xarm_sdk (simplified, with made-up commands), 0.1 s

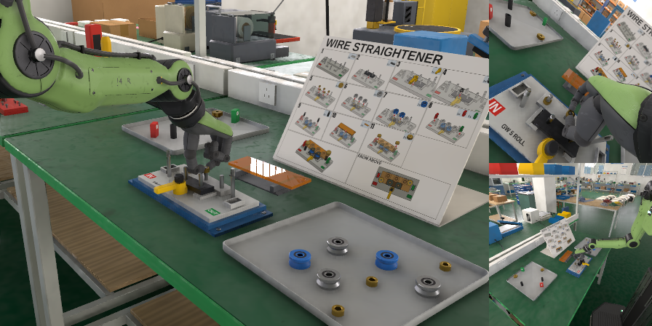R 460 -230 46, 0 0 -100, 98 -18 0, 4, tips 17 33 106, 20 59 109, 7 45 62, -10 44 55. Base. Camera -321 -765 423, 81 47 -35, 51 -86 1
arm.set_servo_cartesian([459.8, -229.8, 46.1, 179.9, 0.1, 79.8])
arm.set_gripper_position(32)
arm.move_thumb(17.4, 33.1, 106.3)
arm.move_index(19.7, 58.7, 108.6)
arm.move_middle(6.7, 44.8, 62.3)
arm.move_ring(-9.9, 43.7, 55.3)
base.move(0.0, 0.0, 0.0)

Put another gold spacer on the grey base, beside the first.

arm.set_servo_cartesian([458.5, -229.6, 39.9, 179.9, 0.1, 79.8])
arm.set_gripper_position(0)
arm.move_thumb(17.8, 39.4, 102.9)
arm.move_index(20.6, 48.7, 102.7)
arm.move_middle(6.7, 44.8, 62.2)
arm.move_ring(-9.9, 43.7, 55.2)
base.move(0.1, 0.0, 0.0)
